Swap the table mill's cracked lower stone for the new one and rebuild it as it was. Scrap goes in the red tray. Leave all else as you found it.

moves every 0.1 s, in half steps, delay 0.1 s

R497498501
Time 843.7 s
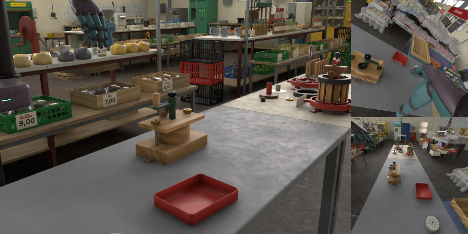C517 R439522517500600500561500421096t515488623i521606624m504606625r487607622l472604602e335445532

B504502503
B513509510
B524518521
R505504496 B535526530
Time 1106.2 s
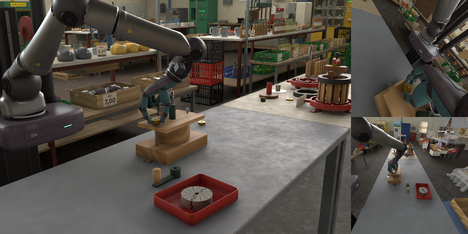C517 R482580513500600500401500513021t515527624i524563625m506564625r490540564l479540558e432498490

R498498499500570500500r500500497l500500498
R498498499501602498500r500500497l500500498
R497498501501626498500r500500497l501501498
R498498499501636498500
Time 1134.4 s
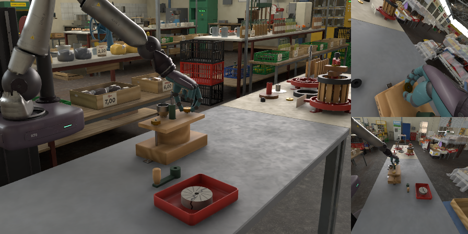C517 R507580544503600503599497489021t515529624i524565625m506565624r490543556l478542551e409474539

R498502503498582499500
R499502502498598499500
R501502503497618501500
R501500503497634501500
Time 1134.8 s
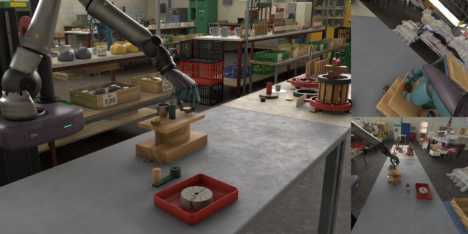C517 R507580544504600501582498443020t516529624i524565625m506565624r490543556l478542551e408479558

R502500501497642501500
R502502501497644501500
R502502501497644501500
R500502500499644502500
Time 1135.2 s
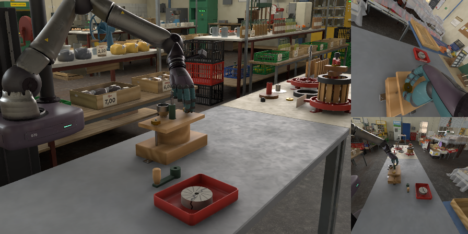C517 R507580545503600498513497401021t516529624i524565625m506564624r490543556l478542551e418493574

R501502498499642502500
R501502498501624503500
R498502499501598503500
R498502499501562503500
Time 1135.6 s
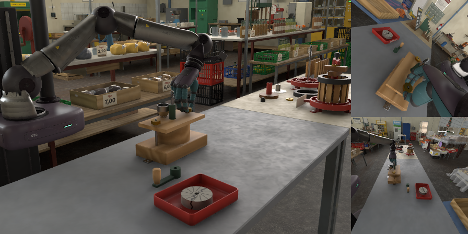C517 R508580544500600496434497425021t515529624i524565625m506565624r490543556l478542551e438510572

R498500499501532503500
hold
Ri497484494m500490496
hold
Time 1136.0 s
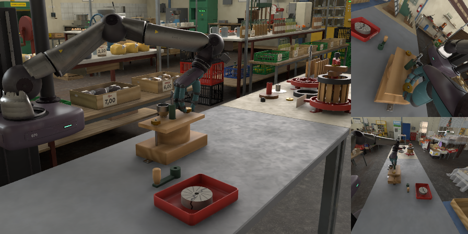C517 R508580544498600496416497446020t516529624i524565625m506565624r490543556l478542551e444515567

Rt504525491i497485495m500491497
Rt502512497i499493498m500496499
R498500499500498500500t500499500i501500500m500501500
R497500498500482500500t500497500i501502500m500502500
R496500500500458500500t500496500i500504500m500504500
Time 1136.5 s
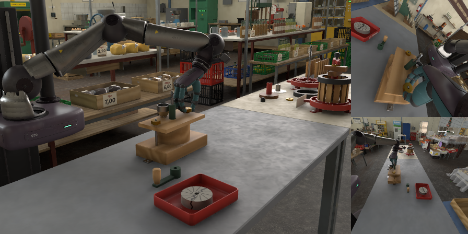C517 R508580544498600497416497446022t515528624i524566625m506566625r490543556l478542551e444515567

R497498501500424500500t500492500i499508500m500508500r500499502l500499501
R496496502500392500500i499506500m500508500r500498506l501498505
R495496501500370500500t500496500m500503500r500499504l500499503
R495496501500358500500r501497504l501499505
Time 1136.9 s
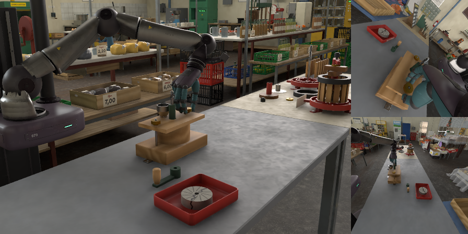C517 R508580544500600497443497418037t515521624i524573625m506574625r490542558l478541553e436508573

R496496500500356500500r500498504l501499504
R496496500500356500500
R496498500500356500500r500500502l500500502
R496500502500356500500r500500502l500500501
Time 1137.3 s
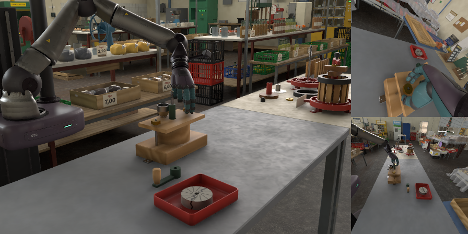C517 R508580544501600498525498403039t515520624i523573625m506573625r490539564l479539558e417491572

R496498502501370498500r500501502
R496498502501390498500
R497496501501406498500
R498496499501416498500e503472393
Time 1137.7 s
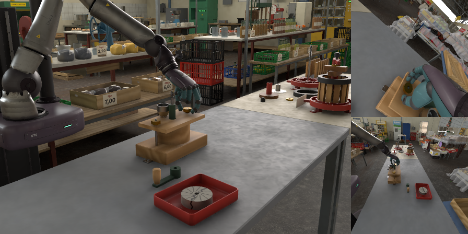C517 R507581544501600500587499451039t515520624i523573625m506573625r490540566l479539559e409478555

R499496497501426498500
R499496497501432498500e512490393
R499496497501436498500
R498494499501436498500e515506388
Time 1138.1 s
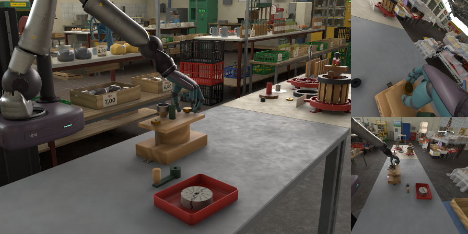C517 R507581544501600501600499496039t515520624i523573625m506573625r490540566l479539559e410474536

R498494499501432498500e519514386
R498496499500424500500e524524386
R498496499502418501500
R500494500503408499500
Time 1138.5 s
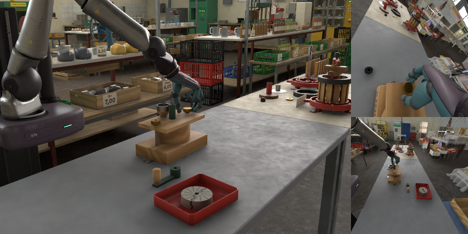C517 R507581544500600500593500537039t515520624i523573625m506573625r490540566l479539559e413476517

R500494500503388499500e555568384
R500496500503370499500
R498498499502360501500
R497498498500358500500
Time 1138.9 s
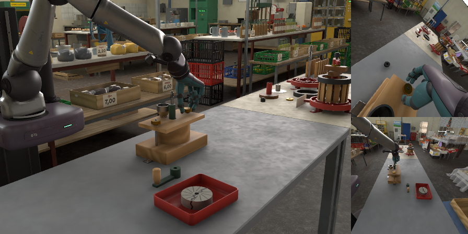C517 R507580545500600500552500586039t515520624i523573625m506573625r490540566l479539559e422486498

R495500497500358500500
R495500497499356502500
R497502498499356502500
R497500498497368501500
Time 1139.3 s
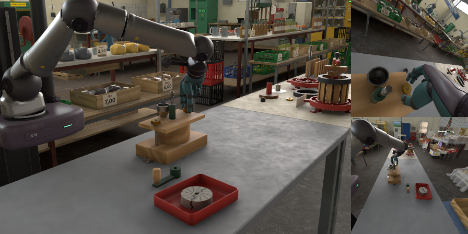C517 R507580545501600501468500595039t515520624i523573625m506573625r490540566l479539559e439504494

R496500500497394501500
R494498499496426502500
R496500500496460502500
hold
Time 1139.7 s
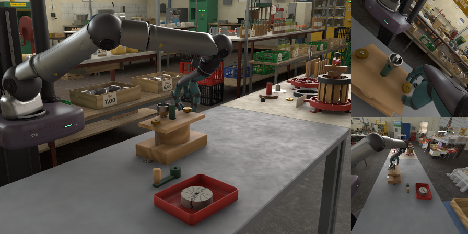C517 R507580544501600501415500553039t515520624i523573625m506573625r490540566l479539559e450515504

R497500498
hold
R497498501500500500500
R497498501t500505500i500495500m500496500
hold
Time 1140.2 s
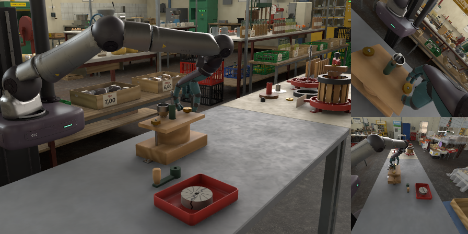C517 R507580544500600500412500547039t515520624i523573625m506573625r490540566l479539559e451516506

Ri500495500m500496500
Rt500504500i500495500m500496500
Rt500504500i500495500m500496500
Rt500501500i500495500m500496500
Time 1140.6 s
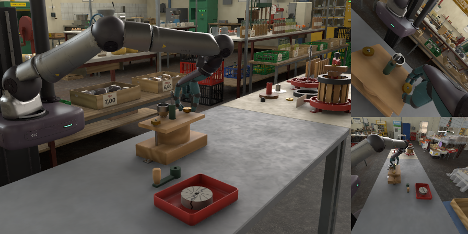C517 R507580544500600500412500547028t515525624i523567625m506568625r490540566l479539559e452516506

Rt500499500i500498500m500496500
Ri500501500m500496500
Rt500504499i500497499m500499500
Rt501515497i499492498m500495498r500500498l500500499
Rt502522494i499489497m500491496r500500497l501500497
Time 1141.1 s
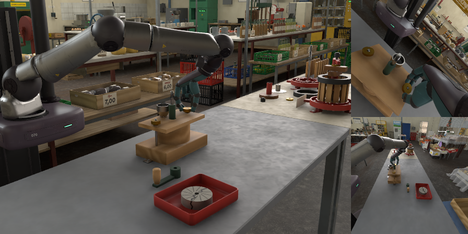C517 R507580544500600500412500547024t515525624i524564625m506564625r490540566l479539559e452516506

Rt501520494r500500497
R497498501500510500500t501520494i498489497m499490496r500500497l501501497
R497498501500532500500r500500497
R497498501500564500500r500500497l500500498
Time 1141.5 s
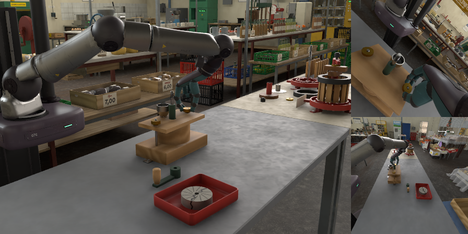C517 R507580544500600500413500550021t515527624i524563625m506564625r490540562l479540556e451516506

R498498499500598500500t501521494r500500497l500500498
R498498499501624498500t502522493i498488496m500490496l500500498
R497498501501638498500r500501497l500501498
R497498501501642498500t502525492i498487496m500488495l500501498
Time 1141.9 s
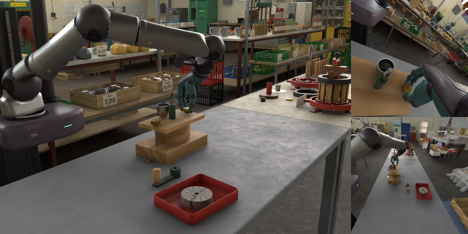C517 R507580544500600499457500590021t515527624i524563625m506564625r490540559l479540553e444508497

R497498501500644500500t503528490i498486495m499487494
R498498499501644498500r500501499l500501499e401396534
R498500499501642498500
R497500498501634498500r499501499
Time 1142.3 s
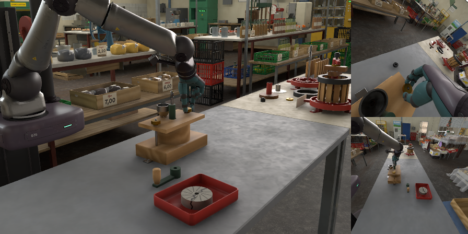C517 R507580545499600500542501591020t514527624i524562625m505563625r490541557l478542551e426491494

R497500498499614497500
R497500498499598497500
R497500498498586499500e468462621
R496500500498578499500
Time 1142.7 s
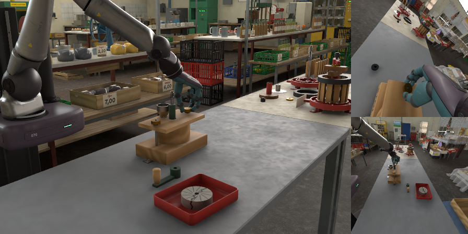C517 R507580544499600500591500542020t514528624i524562625m505564625r490542556l478542551e415477512

R497500501498572499500e479486618
R497498501498570499500e482494613
R496500500497570501500
R496500500497574501500e490510610
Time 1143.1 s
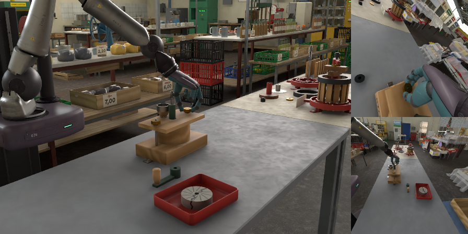C517 R507580544500600501600500498020t514528624i524563625m505564625r490542556l478542551e410474532

R496500500497580501500
R497498501497584501500
R497498501497598501500t504526490i497485494r500501499
R498498499496616502500
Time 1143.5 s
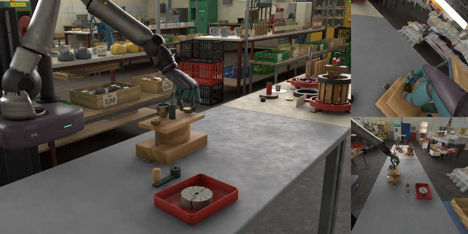C517 R507580544500600502587501451020t515528624i524563625m505564625r490542556l478542551e409476550

R497498501495632501500
R497498501496640500500
R496498500497642501500
R497498501500642500500
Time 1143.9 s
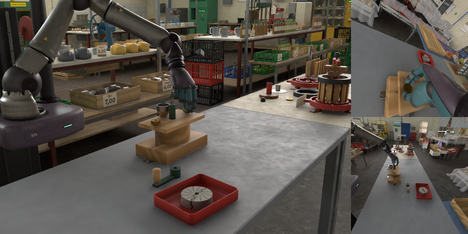C517 R508580544501600500526500403020t516528624i524563625m505563624r490543556l478542551e416487569

R497498501499642502500
R496498502501642503500
R496498502501626503500
R497498501502600501500
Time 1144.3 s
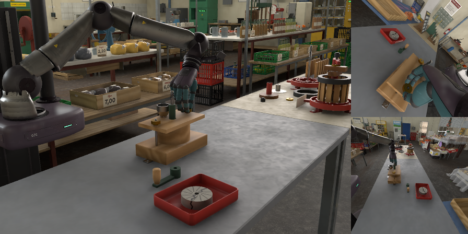C517 R507580544501600499442500418020t516528624i524563625m505563625r490543556l478542551e433504572

R497498501502566501500
hold
hold
R497498501500502500500
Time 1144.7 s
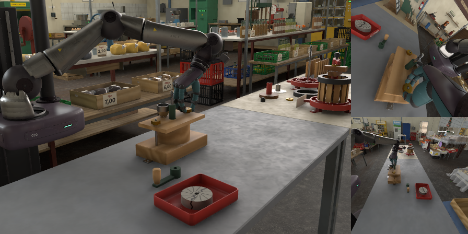C517 R507580544500600500416500446020t516528624i524563625m505564625r490543556l478542551e442512566

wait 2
Rt501526491i498485495m500488495
Rt500513497i499493498m501494498
R497496501501494498500t500499500i500501500m500501500
R497496501501474498500t500498500i500502500m500502500
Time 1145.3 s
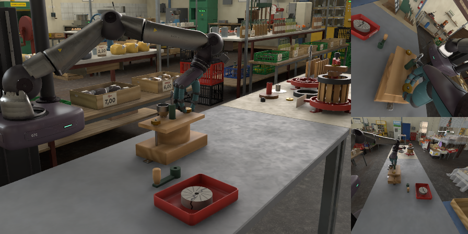C517 R507580544500600500416500446021t516527624i524563625m506564625r490543556l478542551e443512566

R497496501500448500500t500496500i500504500m499504500
R497498501500412500500t500493500i500508500m500508500r500499502l500499502
R496498500500384500500t499494500i499508500r500499503
R496498500500366500500i500505500m501504500r500498507l501498505
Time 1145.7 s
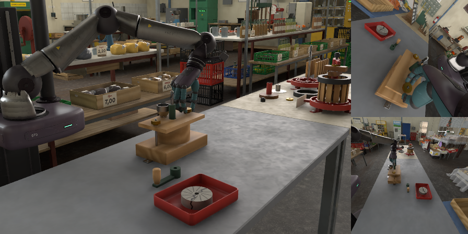C517 R508580544500600500440500420034t516522624i524571625m505571625r490542557l478541552e438508570

R497496498498358499500t499499500i500501500l501499503
R497496498498356499500r500500503
R497498498498356499500t500501500r500500502l500500502
R497500501498356499500r500500502
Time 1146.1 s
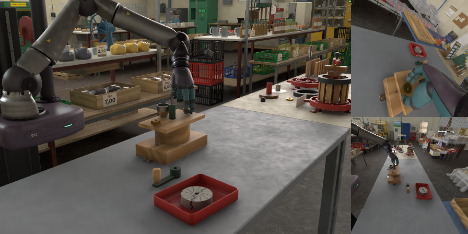C517 R507580544500600501521501402038t515520624i524573625m506573625r490541563l478540556e420492571

R497500501499360497500r500500502
R496498502499376497500r500500502l500500502
R496498500501394498500
R497498501501406498500
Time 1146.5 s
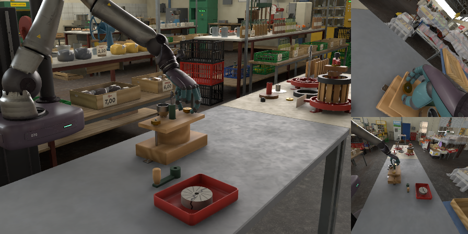C517 R507580544499600500585501448038t515520624i524573625m506573625r490540565l478540558e410479557

R498496499501416498500l501499501e504478391
R499496497501422498500e508486393
R499496497501426498500
R498496496501428498500e516502386
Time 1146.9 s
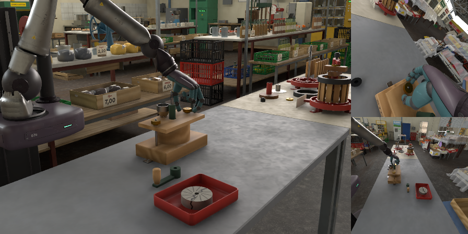C517 R507581545499600500600501497038t515520624i524573625m506573625r490540566l479539560e410474539

R498496496501426498500e519510386
R498496499503422499500
R500496500503418499500
R501494498503410499500e535546379
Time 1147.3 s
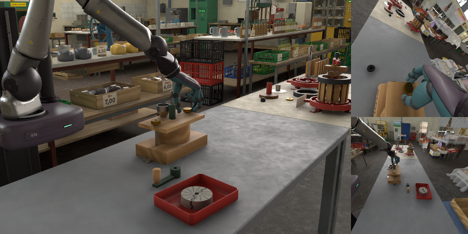C517 R507581545499600499591502542038t515520624i524573625m506573625r490540566l479539560e413476519

R499494497503390499500
R498496499503372499500
R499496497504362500500e586598418
R498498496504358500500
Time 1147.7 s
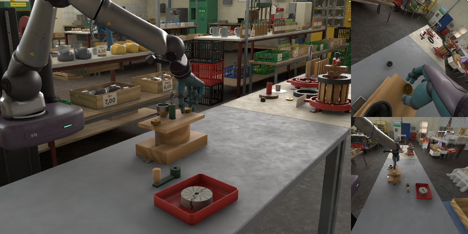C517 R507580545500600499544501590038t515520624i524573625m506573625r490540566l479539560e421486498

R497500498502358501500
R497502498499358502500
R497502498499358502500
R495502497499366502500
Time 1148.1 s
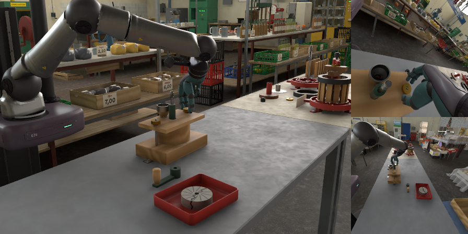C517 R508580545501600500460500592038t515520624i524573625m506573625r490540566l479539560e438503494

R495500497498390503500
R497498498498422503500
R497498498496456502500
hold
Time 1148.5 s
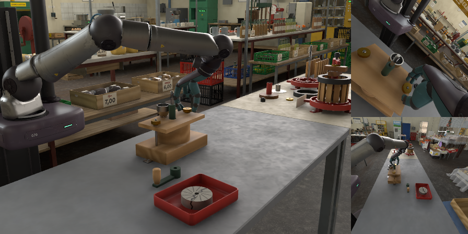C517 R507580544500600501416500554038t515520624i524573625m506573625r490540566l479539560e450515504

hold
R497500501500500500500
hold
Rt500504500i500495500m500496500
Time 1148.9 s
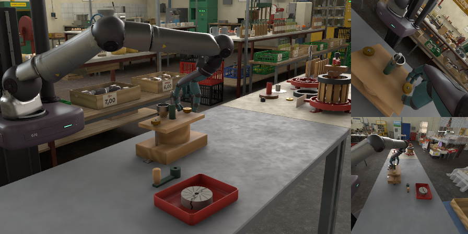C517 R507580544500600500411500547038t515520624i524573625m506573625r490540566l479539560e452516507

hold
Rt500504500i500495500m500496500
Rt500504500i500495500m500496500
Ri500495500m500496500
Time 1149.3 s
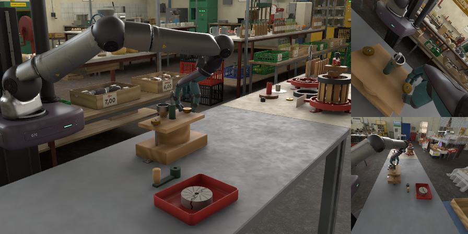C517 R507580544500600500412500547029t515525624i524568625m506569625r490540566l479539560e452516507

Rt500504500i500495500m500496500
Rt500499500i500499500m500496500
Rt499500500i500498499m501500500
Rt500510498i499494498m500497499r500500499l500500499
Rt501519495i498489497m500492497r500500497l500500497
R497498498500508500500t502520494i498488497m499491496l501500497
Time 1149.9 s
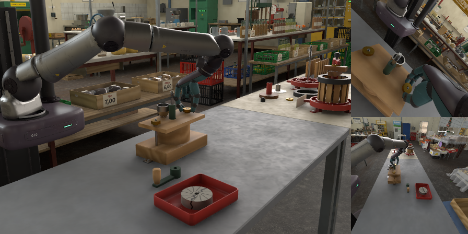C517 R507580544500600500412500547023t515527624i524565625m506565625r490540565l479539559e452516507

R496498500500530500500t502519494i498488497m500490496r500500497
R497498501500560500500t502519494r500500497l501501497
R497498501500596500500m500491497
R497498501500622500500m499492497r500500497l500500498
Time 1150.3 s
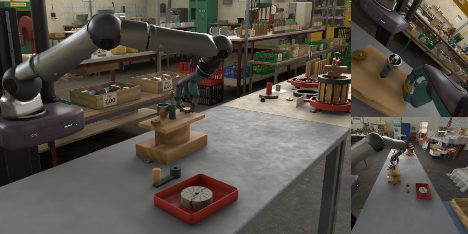C517 R507580544500600499425500566021t514528624i524564626m507564625r490540561l479540555e450514503

R496498500501638498500t504521494i498488496m499491497r500501497l500500498
R497498501501642498500t504524492i498486495m499490495l500500498
R497498501501644498500t505527491i497485495m500489495r500501498l500501498
R497498501501642498500t505528490m500489495r500501498
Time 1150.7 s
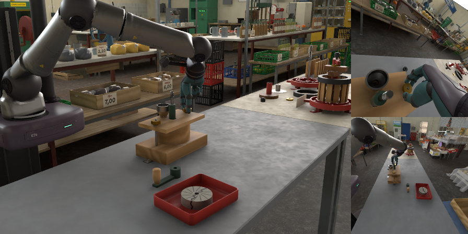C517 R507580544499600499486501599021t514528624i524563625m506563625r490541558l479540553e435501493

R496498500501642498500l500501499
R496498500501636498500r499501499l500501499
R496498500501618498500
R496500500498598499500
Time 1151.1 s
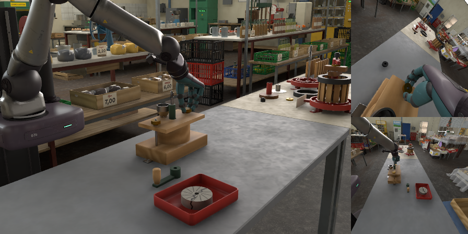C517 R507580544499600500573501568020t513528624i524563625m506563624r490542556l478541551e419483501

R496500500498586499500
R495498501498580499500e474472626
R495498501498574499500
R496498502498570499500e482494617
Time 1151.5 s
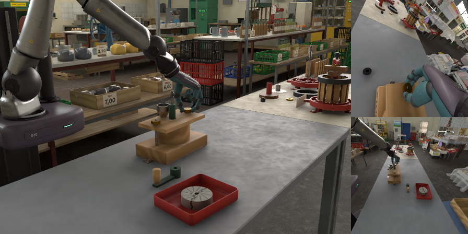C517 R507580544499600501598501521020t514528624i524564626m506564624r490542556l478541551e413475522

R496498502498570499500e485502612
R496500502498574499500
R496500502497580501500t506527490i498484494r500501499e493520614
R496498502497584501500
